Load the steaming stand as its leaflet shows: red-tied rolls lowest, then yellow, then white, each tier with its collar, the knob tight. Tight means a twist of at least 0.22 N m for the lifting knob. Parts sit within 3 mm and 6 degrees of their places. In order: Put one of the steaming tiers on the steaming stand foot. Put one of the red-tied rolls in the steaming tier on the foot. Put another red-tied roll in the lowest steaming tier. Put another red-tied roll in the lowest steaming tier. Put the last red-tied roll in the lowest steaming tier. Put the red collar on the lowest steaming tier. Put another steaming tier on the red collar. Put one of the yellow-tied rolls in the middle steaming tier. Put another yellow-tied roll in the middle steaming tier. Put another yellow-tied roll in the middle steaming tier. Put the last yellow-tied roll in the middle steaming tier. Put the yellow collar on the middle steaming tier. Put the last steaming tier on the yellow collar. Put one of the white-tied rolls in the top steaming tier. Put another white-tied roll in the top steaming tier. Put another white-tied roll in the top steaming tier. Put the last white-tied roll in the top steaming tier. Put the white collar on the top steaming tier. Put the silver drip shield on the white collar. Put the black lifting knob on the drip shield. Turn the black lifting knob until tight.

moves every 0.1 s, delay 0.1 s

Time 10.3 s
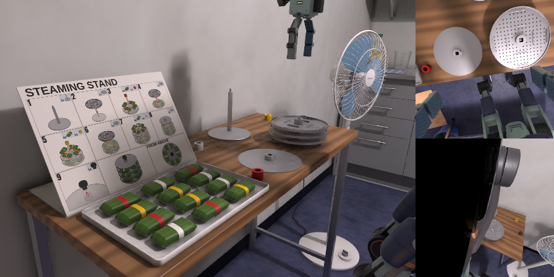C518 R571515503499600500555500583138e645410469

hold
B501502500
B505507500
B510514500
B514521500
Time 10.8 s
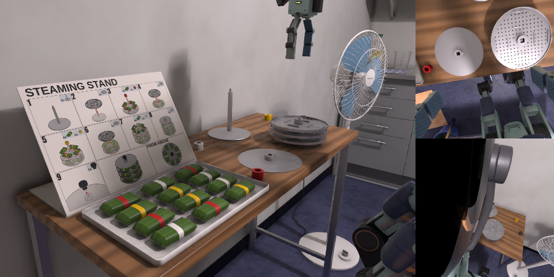C518 R569514502499600500555500583138e644410468

B518527500
B520530500
B522533499
B523534499
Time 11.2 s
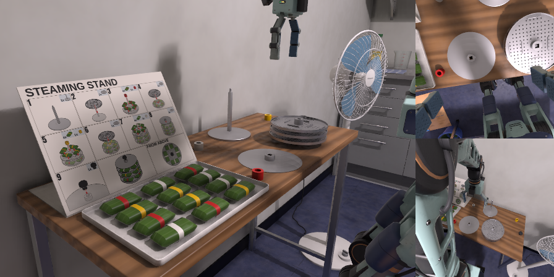C518 R556515496499600500555500583138e632410463

B522533500
B520530500
B518527500
B515521500
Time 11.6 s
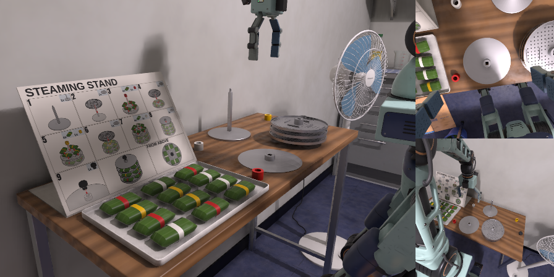C518 R539515489499600500556500583138e613410456

B511516500
B506509500
hold
hold
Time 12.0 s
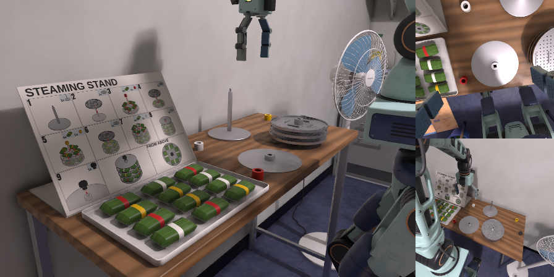C518 R534515487499600500555500583138e608410454

hold
hold
hold
R503502502499496499500
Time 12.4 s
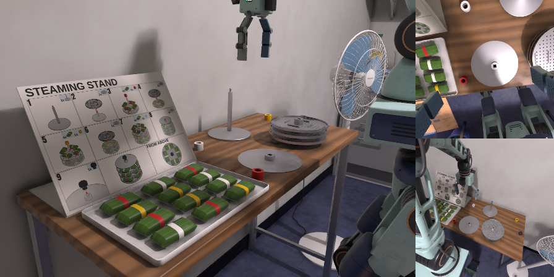C518 R534515488499600500555500583138e608410454

R506505505498492498500
R514512513498488496500
R522519520498486495500
R529525527498484494500
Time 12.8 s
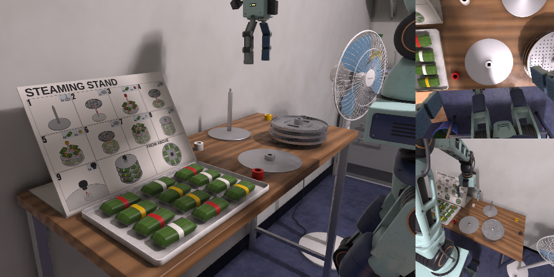C518 R540520493505600498541500591138e606411457

R532527530498484494460
R534529531498484494460
R534530531499485495460
R534529531500486495460
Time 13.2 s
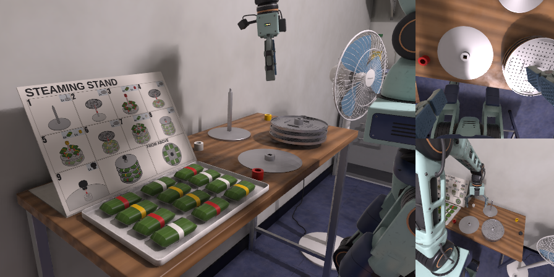C518 R554532506514599497518500598116e603413465

R534529531500485494460
R534530531501485494460
R534530531501485494464
R533530530501485494500
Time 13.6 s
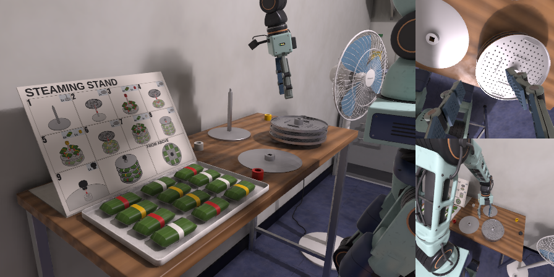C518 R569545520522597501495500600058e599417474

R532531530502484494500
R528529526502484494500
R523525521502485494500
R514519513502488496500
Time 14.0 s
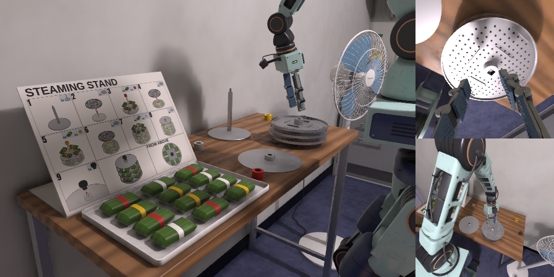C518 R581558531530595508472500596052e595423483

R505512506502492498500
R501505502
hold
hold
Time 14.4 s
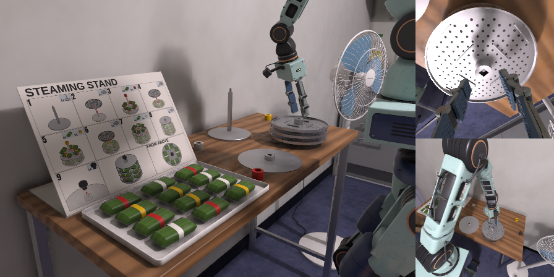C518 R583561533531594512465500594052e593424484

R499506500
R499512500
R499515501
R499515500
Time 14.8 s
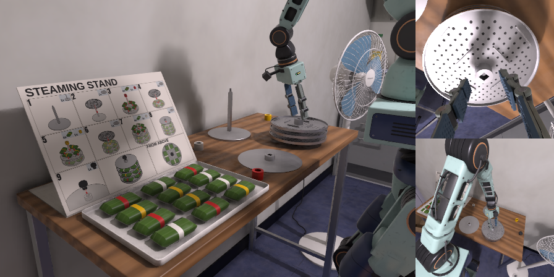C518 R583565533531594512465499594052e592425486

R500511500
R500506500
R500503500
R500501500
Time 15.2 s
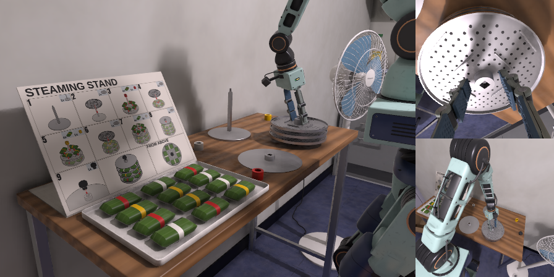C518 R582569533531594512465499594052e589428488

hold
R500499500500500500470
hold
hold
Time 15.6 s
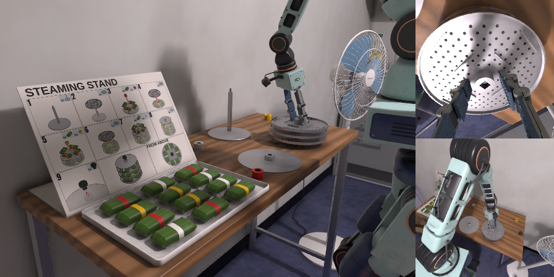C518 R582569533531594512465499594039e589428488

hold
hold
hold
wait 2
R500493500
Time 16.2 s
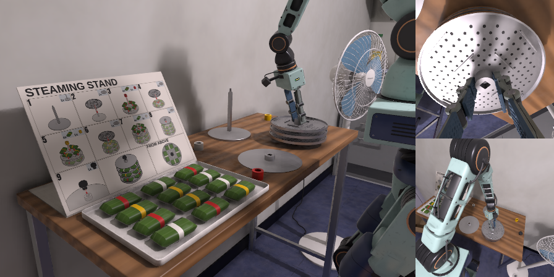C518 R582569533531594512465499594030e589428488

R499484500
R496470501
R490459503
R479455506
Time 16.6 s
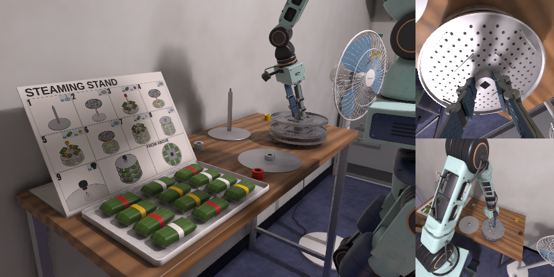C518 R582562533531594512465499594030e593425485

R470458509
R461464511
R457470512
R453474513
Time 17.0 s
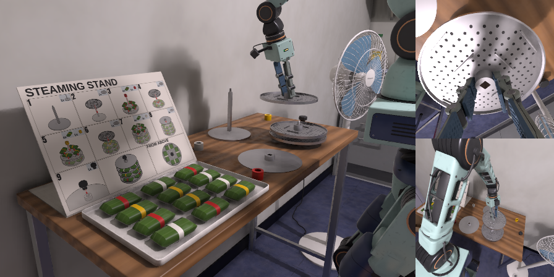C518 R570544537531594512465499594030e595421480

R452478515
R450483515501501500500
R448486515
R448490515
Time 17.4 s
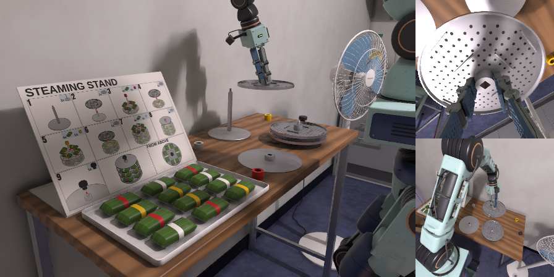C518 R546534543532594511466500594030e583430486

R448493516
R453501515
R460509512
R476513507
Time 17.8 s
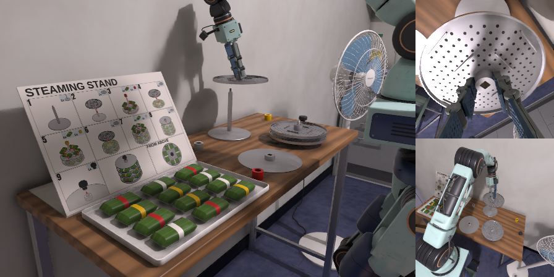C518 R525532549532594511467500594030e569446492

R491514504
R499508502
hold
hold
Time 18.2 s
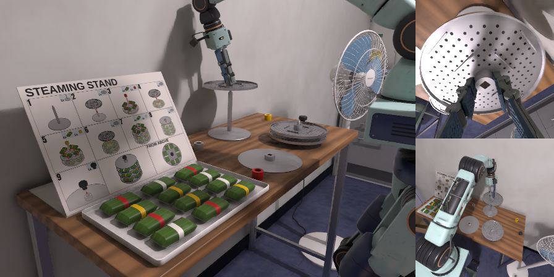C518 R520537551532594512466499594030e568449493

hold
hold
R500504500500501500500
R500509499
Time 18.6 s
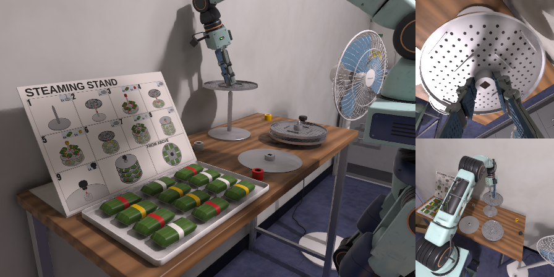C518 R520537551531594512467499594030e568449493

R500512500
R500514500
R500520500
R500527500
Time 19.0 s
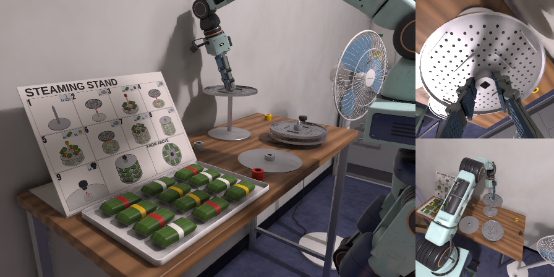C518 R520543551532594512467499594030e567451493

R500533500
R500536500
R500536500
R500537500
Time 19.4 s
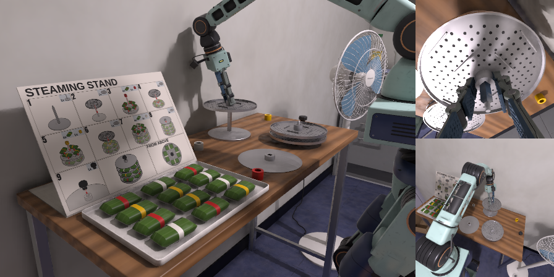C518 R521560551532594512467499594030e564458496

R500537500
R500535500
R500530500
R500524500
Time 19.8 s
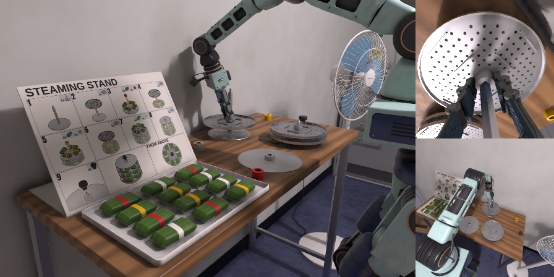C518 R521574551532594512467499594030e561464497

R500515500
R499507501
R500504500
R500503500500500500515
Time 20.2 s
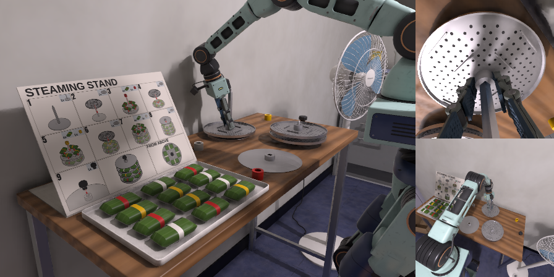C518 R521581551532594512467499594030e560469498

hold
R500500500
hold
hold
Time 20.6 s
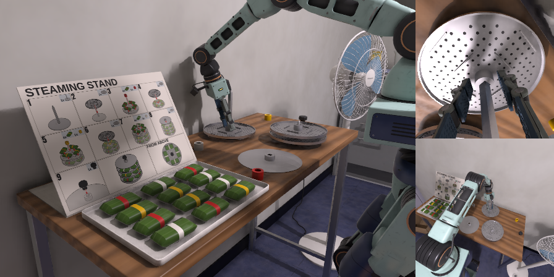C518 R520581551532594512467499594045e560470499

R500500500
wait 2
R500489500
R500477500
R500468500
R500463500
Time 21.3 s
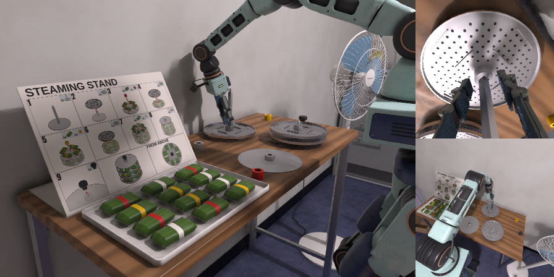C518 R520574551532594512467499594046e561464497

R500455500500500500500
R501449499
R501448499
R500450499499501500500
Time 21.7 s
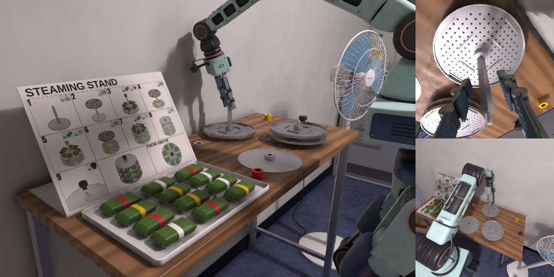C518 R521554551531594512467499594045e565453494

R497459492499505501500
R495469482499510503500
R490480467499514504500
R486488455499515504540e505483486
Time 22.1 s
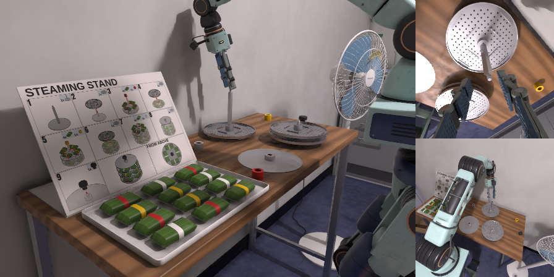C518 R520539547529595509474499597045e568448492

R484497449499514504540e504483484
R485502449499513504540
R485505448499512504540
R484507448499511504530
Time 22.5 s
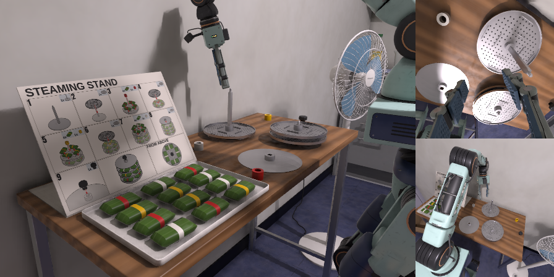C518 R513537526524597502495499600068e569440484

R484508448499511504500
R484509449500511504500
R484511449500510503500
R484511448500509503500
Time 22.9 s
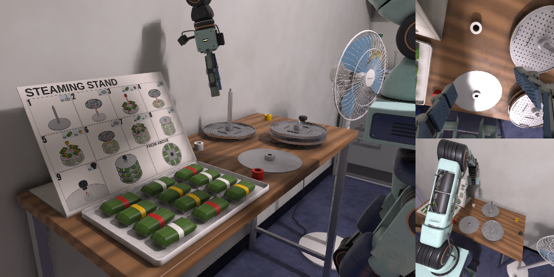C518 R506541500518598498514499599098e568435473

R485512449500509504500
R485513449500510504500
R485513449500509503500
R484514449500509503500
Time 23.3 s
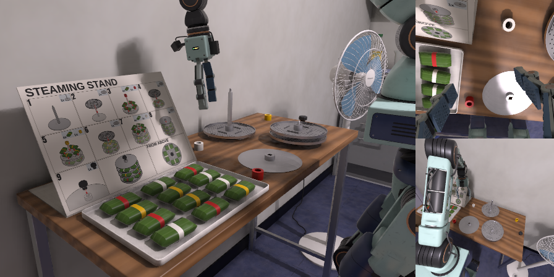C518 R499546478513599497528500596098e565434464

R484514449501509503500
R485515449501509503500
R485515450501508503500
R485516450500508503500
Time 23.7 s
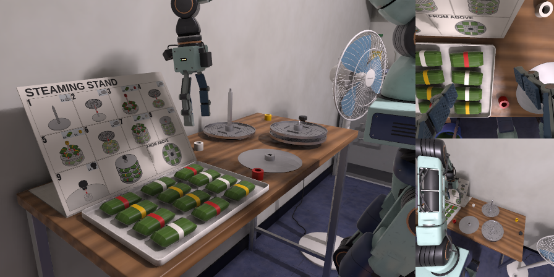C518 R492552456508600497541500591098e560436454

R484516450501508504500
R485516451501508503500
R485516449501508503500
R485517450501508503500
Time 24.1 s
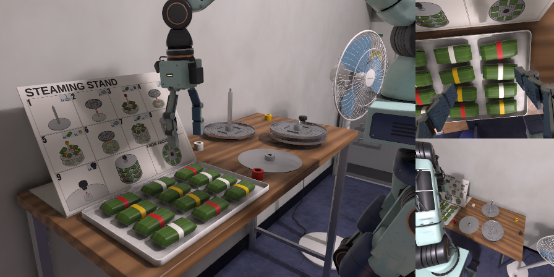C518 R486559434504600497552500585098e555441443

R485518450501508503500
R485518451501507503500
R485518451501506502500
R485518452501504502500
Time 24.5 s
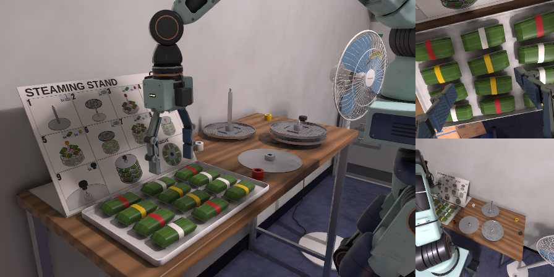C518 R480567412501600499561500579098e550450429

R486519454
R488519459500501501500
R492516473
R495512486
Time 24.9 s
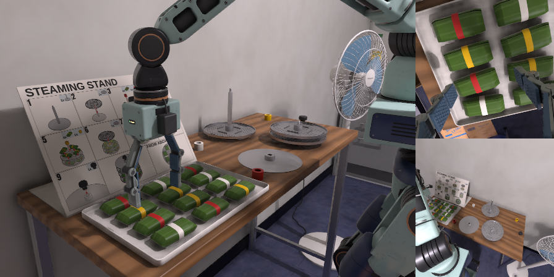C518 R474575393500600500564500577098e546462419

R498506495
hold
R500500500
hold
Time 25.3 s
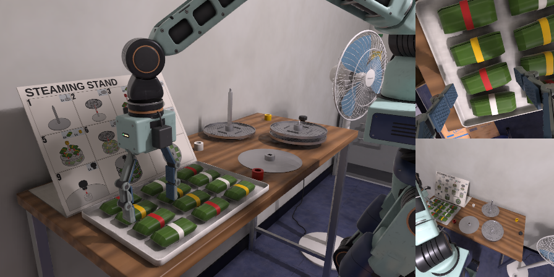C518 R474578391500600500564500577098e545464418

R500501500500499500500
R501504500500496500500
R502509500499493500500
R501516500499494500500
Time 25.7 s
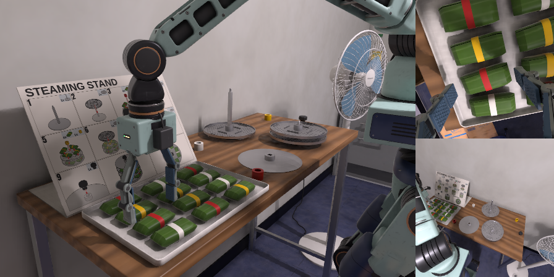C518 R474579391499600500561501579098e545464418

R500519500
R500515499
R500508500
R500503500
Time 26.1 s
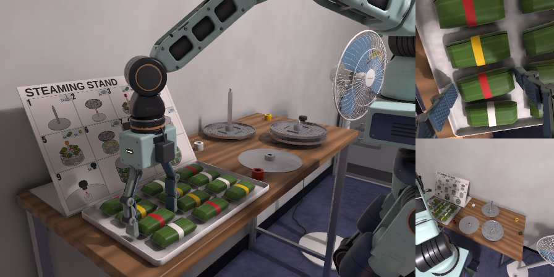C518 R474586391500600499558501582098e543468418

hold
hold
R501500500500500500487
hold
R500500500
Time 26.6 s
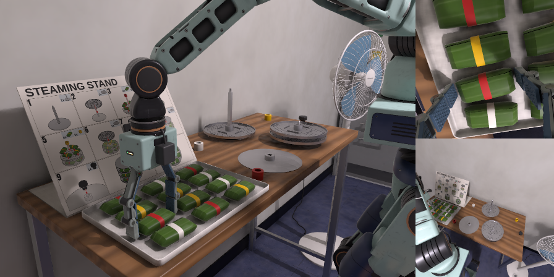C518 R474586391499600499558501582096e543468418

hold
hold
hold
R500493500500500500495
R500485501500499500500
